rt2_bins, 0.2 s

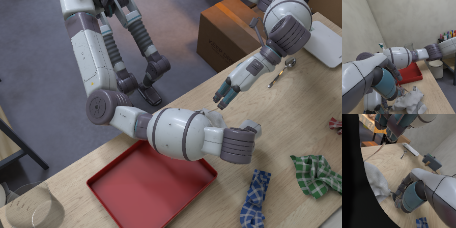R 870 -41 870, 0 0 -100, -21 98 0, 10, tips 20 42 153, 30 76 154, 6 70 151. L 749 -44 1025, -17 -32 -93, -30 92 -26, 22, tips 21 -37 153, 29 -79 155, 6 -79 154. Base. Camera 1069 -467 1790, -41 29 -87, 58 82 0

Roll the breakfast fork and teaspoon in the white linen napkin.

0 128 128 128 128 128 128 255 128 128 128 128 128 128 128 128 128 128 128 128 128 128 128 208 128 128 128 128 128 128 128 128 128 128 128 128
